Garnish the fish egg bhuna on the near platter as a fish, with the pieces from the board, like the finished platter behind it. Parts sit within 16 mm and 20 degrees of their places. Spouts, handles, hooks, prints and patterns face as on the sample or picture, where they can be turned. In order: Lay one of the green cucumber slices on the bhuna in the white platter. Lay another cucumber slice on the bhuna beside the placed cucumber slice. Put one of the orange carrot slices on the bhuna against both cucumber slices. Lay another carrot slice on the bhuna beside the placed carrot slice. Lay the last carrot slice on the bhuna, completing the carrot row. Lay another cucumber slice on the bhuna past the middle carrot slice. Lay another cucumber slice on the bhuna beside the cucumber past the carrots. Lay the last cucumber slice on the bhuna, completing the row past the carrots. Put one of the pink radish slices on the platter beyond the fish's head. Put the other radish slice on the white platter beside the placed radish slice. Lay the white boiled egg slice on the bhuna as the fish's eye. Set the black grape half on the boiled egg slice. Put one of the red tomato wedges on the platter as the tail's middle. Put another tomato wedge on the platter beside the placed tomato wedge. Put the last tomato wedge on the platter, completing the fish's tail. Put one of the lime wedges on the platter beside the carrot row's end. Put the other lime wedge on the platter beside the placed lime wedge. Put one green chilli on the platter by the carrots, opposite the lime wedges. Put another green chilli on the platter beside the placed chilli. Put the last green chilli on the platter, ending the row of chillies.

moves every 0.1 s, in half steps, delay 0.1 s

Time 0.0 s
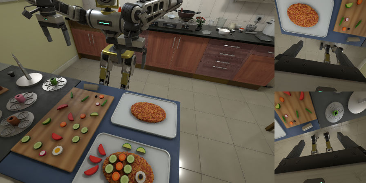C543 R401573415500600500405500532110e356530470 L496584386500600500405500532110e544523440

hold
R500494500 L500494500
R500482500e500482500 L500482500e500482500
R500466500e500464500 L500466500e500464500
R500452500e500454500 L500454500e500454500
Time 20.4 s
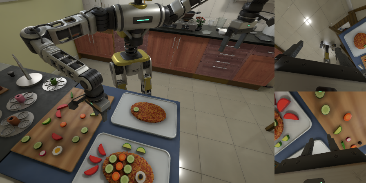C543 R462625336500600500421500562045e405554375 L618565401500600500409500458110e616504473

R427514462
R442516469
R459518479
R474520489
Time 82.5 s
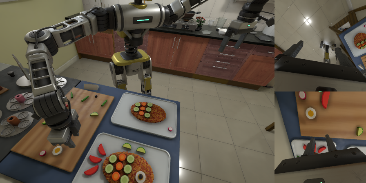C543 R441625308500600500496500600036e411555371 L618566401500600500409500458110e616504473

R398510476
R409512479
R427518483
R446522486
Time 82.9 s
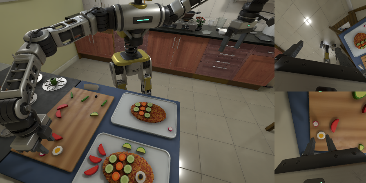C543 R419627303500600500496500600036e409556372 L618565401500600500409500458110e616504473

R469522492
R488518497
R498510498
hold
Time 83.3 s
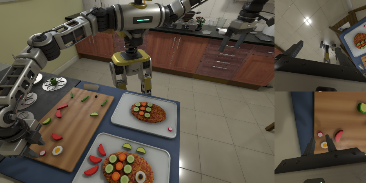C543 R411631301500600500496500600036e412559371 L618565401500600500409500458110e616504473

hold
R500524500
R500544500
R502540498
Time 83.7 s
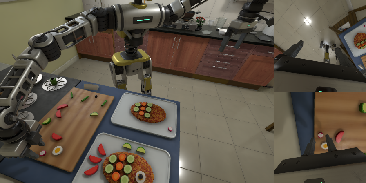C543 R411633301500600500496500600036e413560370 L618565401500600500409500458110e616504473

R500522498
R500510500
hold
hold
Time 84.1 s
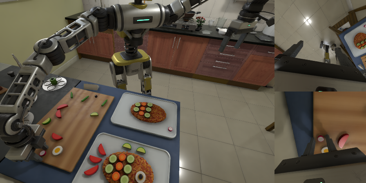C543 R411639300500600500496500600036e417563369 L618565401500600500409500458110e616504473

R500500500500500500482
hold
hold
hold
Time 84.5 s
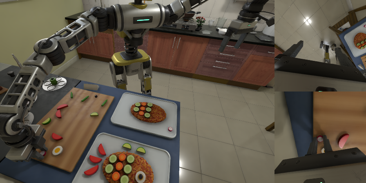C543 R411640300500600500496500600020e417563369 L618565401500600500409500458110e616504473

R500498500
R500488500
R500474500
R500462500
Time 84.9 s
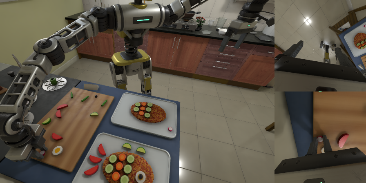C543 R411639300500600500496500600019e416562369 L618565401500600500409500458110e616504473

R500456500
R500470500
hold
hold
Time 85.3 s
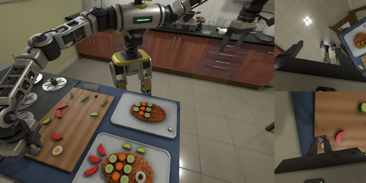C543 R411631300500600500496500600019e413559370 L618565401500600500409500458110e616504473

hold
R519490506
R542480513
R561474519
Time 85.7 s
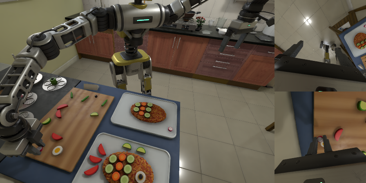C543 R414629301500600500496500600019e412558371 L618565401500600500409500458110e616504473

R577476523
R590484527
R600494530
R605498532
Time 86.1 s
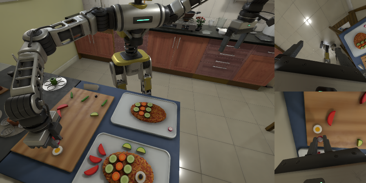C543 R431625307500600500496500600019e408555373 L618565401500600500409500458110e616504473

R605500532
R605500532e522496483
R605500532
R605500532
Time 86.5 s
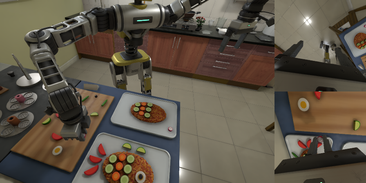C543 R454625313500600500496500600019e411555371 L618566401500600500409500458110e616505473

R605500532
R605500532
R605500532
R605500532
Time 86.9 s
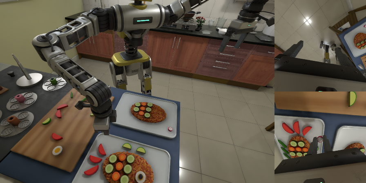C543 R477625320500600500496500600019e420557366 L618565401500600500409500458110e615505473

R605500532
R605500532
R603500532
R603500532
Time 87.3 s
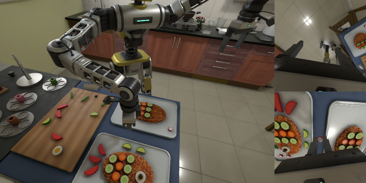C543 R500625327500600500496500600019e434559360 L618565401500600500409500458110e615505473

R605500532
R605500532
R604500530
R604502530
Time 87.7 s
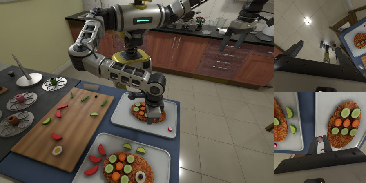C543 R523625334500600500496500600019e453561358 L618565401500600500409500458110e615505473

R603506532
R592518529
R578532525
R556544517
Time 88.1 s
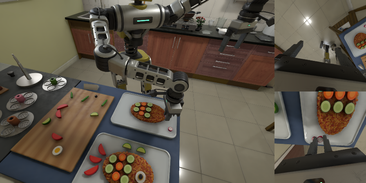C543 R544628341499600500496500600019e474562361 L618565401500600500409500458110e615505473

R535548510
R517544504
R506536501
R500524500
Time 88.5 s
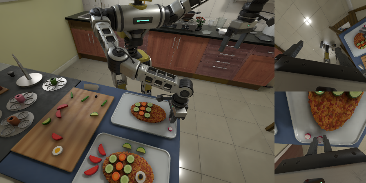C543 R550637343500600500496500600019e484567366 L618565401500600500409500458110e615505473

R500516500500500500507
hold
R500502500
hold
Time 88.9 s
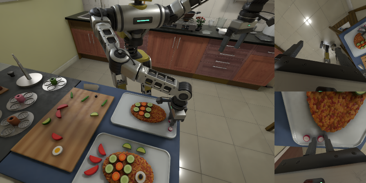C543 R551640343500600500496500600026e485569368 L618565401500600500409500458110e615505473

hold
hold
hold
R500484500
R498468498
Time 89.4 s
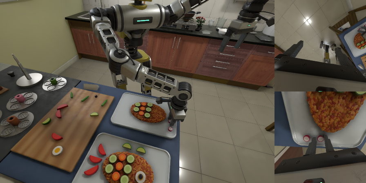C543 R550640343500600500496500600026e485569367 L618565401500600500409500458110e615505473

R489454495
R475448493500500500524
R452448486
R429458478
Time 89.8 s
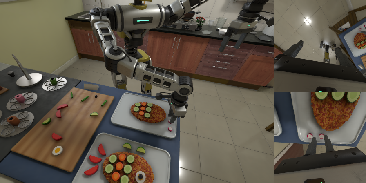C543 R548631342500600500496500600031e480564364 L618566401500600500409500458110e615505473

R412474472
R402490470
R397496468
R397500468
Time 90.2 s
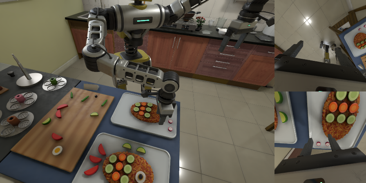C543 R530625336500600500496500600050e462561359 L618566401500600500409500458110e615505473

R399502468
R399502468
R400500470
R398500470
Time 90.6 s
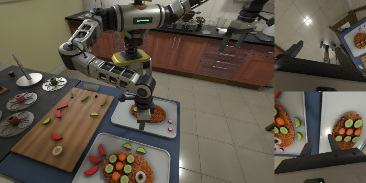C543 R508625329500600500496500600050e442560359 L618566401500600500409500458110e615505473

R397500468
R399500468e436484520
R399500468
R399500468
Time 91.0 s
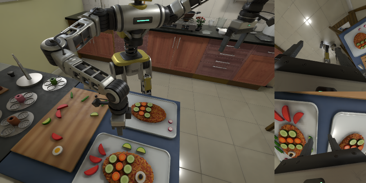C543 R485625323500600500496500600050e427558363 L618565401500600500409500458110e615505473

R399502468
R399500468
R397500468
R397500468
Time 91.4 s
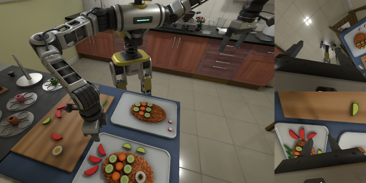C543 R463625316500600500496500600050e416556368 L618566401500600500409500458110e616504473

R399502468
R401504468
R406508471
R414514474
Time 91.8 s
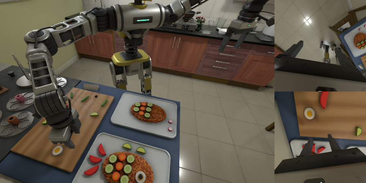C543 R441625309500600500496500600050e410556372 L618565401500600500409500458110e616504473

R433520478
R452522484
R473520491
R487516495
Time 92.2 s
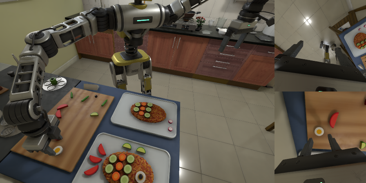C543 R426629304500600500496500600050e410557372 L618565401500600500409500458110e616504473

R496510498
hold
hold
hold
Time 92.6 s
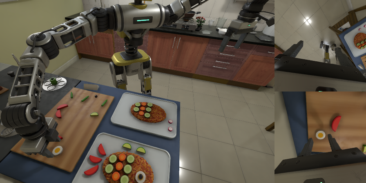C543 R424632303500600500496500600050e411558372 L618565401500600500409500458110e616504473

R500522500
R500542500
R500540500
R500524500
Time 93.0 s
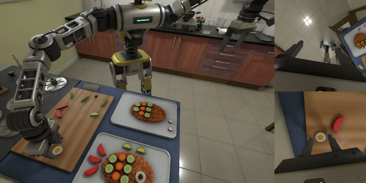C543 R424637303500600500496500600050e412560371 L618565401500600500409500458110e616504473

R502510500
hold
R500500500
R500500500500500500483
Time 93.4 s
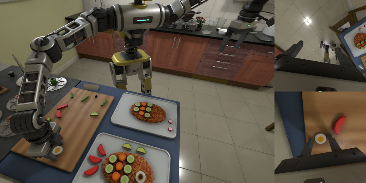C543 R424639303500600500496500600050e413562371 L618565401500600500409500458110e616504473

hold
hold
hold
R500498500
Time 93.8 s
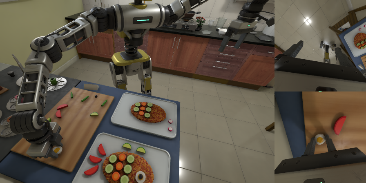C543 R424639303500600500496500600034e413562371 L618565401500600500409500458110e616504473

R500488500
R498474500
R500462500
R500458500
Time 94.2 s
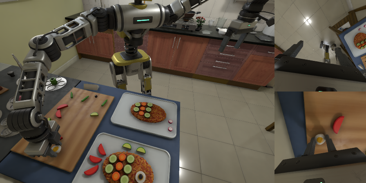C543 R424636303500600500496500600034e412560371 L618565401500600500409500458110e616504473

R500472500
R500490500
hold
hold
R517490508
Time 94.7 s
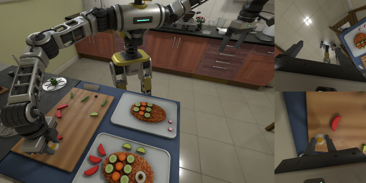C543 R424631303500600500496500600034e410558372 L618565401500600500409500458110e616504473

R538480516
R555474524
R570476532e491484505
R583484538e496488502
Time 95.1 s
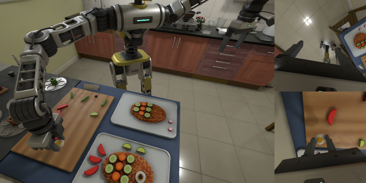C543 R432627306500600500496500600034e409556373 L618565401500600500409500458110e616504473

R592494541e505496495
R596500541e513500490
R598500541
R598498543
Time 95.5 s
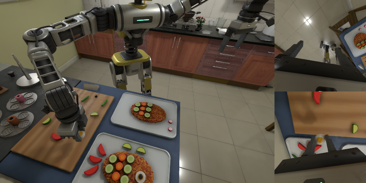C543 R451625315500600500496500600034e409555372 L618566401500600500409500458110e616504473

R596500543
R596500543
R596500541
R596500543
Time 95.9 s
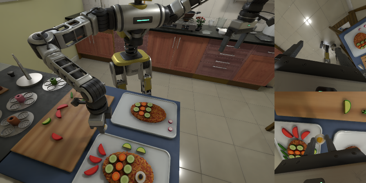C543 R472625324500600500496500600034e416557368 L618565401500600500409500458110e616504473

R596500543
R596500541
R596500543500500498500
R596500543e570504479
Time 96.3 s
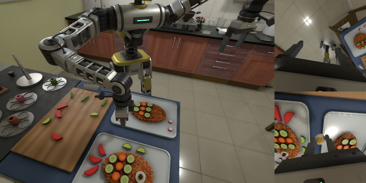C543 R493625333500600500496500600034e428559363 L618565401500600500409500458110e616504473

R596500541
R596500541
R594502541
R587508538
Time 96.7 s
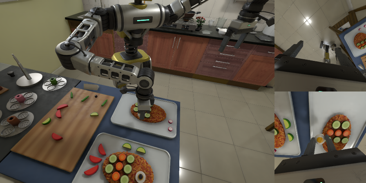C543 R514625343500600500496500600034e444560359 L618565401500600500409500458110e616504473

R579516535
R562526529
R545532519
R523534509
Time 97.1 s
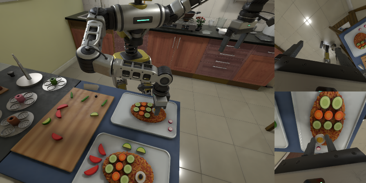C543 R531628350500600500497500600034e460563359 L618566401500600500409500458110e616504473

R506532503
R500524500
R500516500500500500508
hold
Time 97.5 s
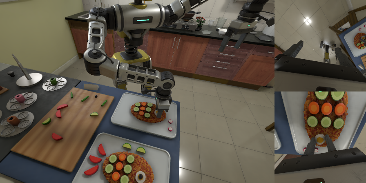C543 R534635351500600500496500600034e463567360 L618565401500600500409500458110e616504473

hold
hold
hold
hold
R498486500
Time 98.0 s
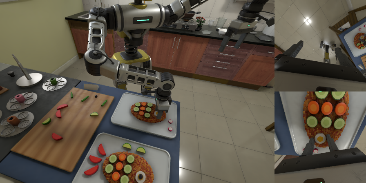C543 R534636351500600500497500600042e463567361 L618565401500600500409500458110e616504473

R496472500
R485462506
R465460512500500500487
R444466519
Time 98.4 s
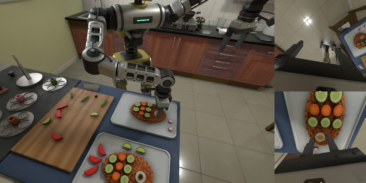C543 R532631352500600500497500600042e461565360 L618566401500600500409500458110e616504473

R425476527
R413488533
R405496534
R403500534
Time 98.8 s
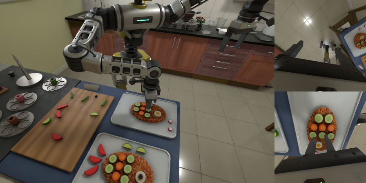C543 R517625357501600499497501600029e445562359 L618565401500600500409500458110e616504473

R403502534
R404502536
R404500536
R405500534
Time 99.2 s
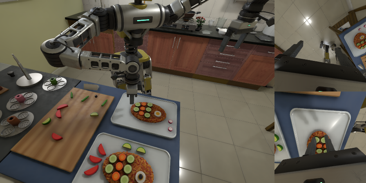C543 R496625365501600499497501600029e424560364 L618566401500600500409500458110e616504473

R405502534
R405502534
R404500536
R403502534
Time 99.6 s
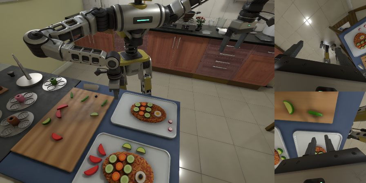C543 R475625372501600500497500600029e404556377 L618566401500600500409500458110e616504473

R405506534
R411510531504500502500
R419514528508500501500
R436518522
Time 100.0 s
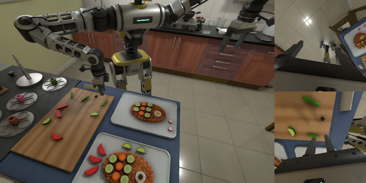C543 R455626379501600501497499600029e388549396 L618565401500600500409500458110e616504473

R454522516
R473520509498500500500
R488516503
R498510502498500500500
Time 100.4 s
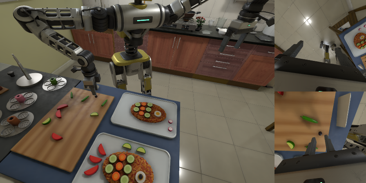C543 R444630383501600503496497600029e384544406 L618565401500600500409500458110e616504473

hold
hold
hold
R500522500498500500500
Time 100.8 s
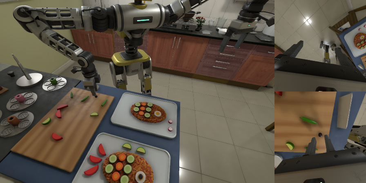C543 R444632384501600502496498600029e384544406 L618565401500600500409500458110e616504473

R500542500496500500500
R500540500
R500524498
R500510500
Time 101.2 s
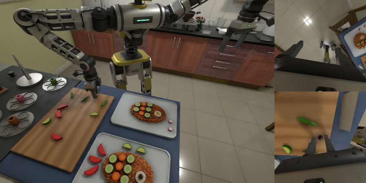C543 R444638383500600500496500600029e385546402 L618565401500600500409500458110e616504473

hold
hold
R500500500500500500484
hold
